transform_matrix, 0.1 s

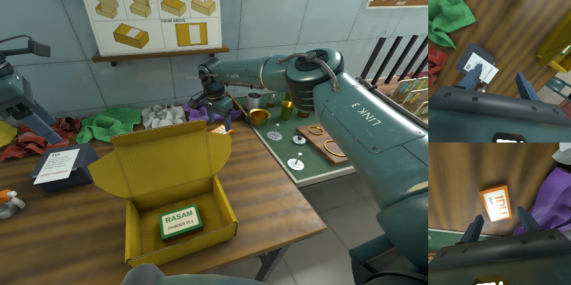R 645 -235 53, 8 -18 -98, 90 43 0, 74. L 526 200 211, 9 -17 -98, -94 -35 -3, 73. Base. Camera 110 -28 439, 72 -25 -64, -33 -95 0
right matrix: -0.420 0.904 0.083 0.645 0.886 0.428 -0.180 -0.235 -0.198 -0.002 -0.980 0.053; gripper: 0.074
left matrix: 0.343 -0.935 0.090 0.526 -0.920 -0.354 -0.170 0.200 0.191 -0.025 -0.981 0.211; gripper: 0.073
base: 0.000 0.000 0.000

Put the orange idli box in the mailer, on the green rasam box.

right matrix: -0.420 0.904 0.083 0.645 0.886 0.428 -0.180 -0.236 -0.198 -0.002 -0.980 0.032
